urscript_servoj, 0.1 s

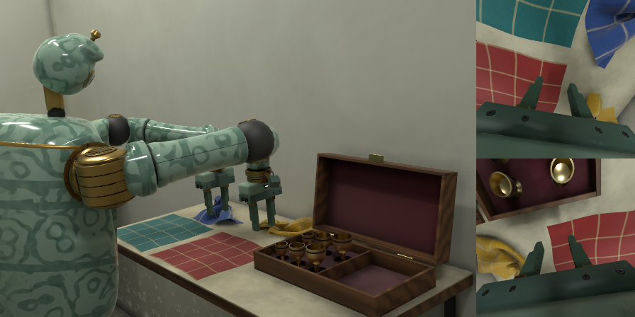R joints 106 16 -108 74 125 -90 -8, 579 -91 84, 1 -2 -100, -100 -1 -1, 44. L joints 101 22 -99 76 121 -97 -6, 579 120 84, 0 0 -100, 100 0 0, 45. Torso joints 263. Base. Camera -354 -1244 586, 59 78 -21, 79 -61 -8
servoj([1.8539, 0.2836, -1.8925, 1.2933, 2.1864, -1.5757, -0.1356]) # right
rq_move(153) # right
servoj([1.7558, 0.3851, -1.7278, 1.3290, 2.1195, -1.6990, -0.1072]) # left
rq_move(150) # left
set_torso([0.263])
set_base([0.000, 0.000, 0.0000])

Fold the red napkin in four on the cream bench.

servoj([1.8456, 0.2820, -1.8935, 1.2909, 2.1782, -1.5694, -0.1373]) # right
servoj([1.7468, 0.3863, -1.7273, 1.3279, 2.1101, -1.6929, -0.1152]) # left
set_base([0.000, 0.000, -0.0002])
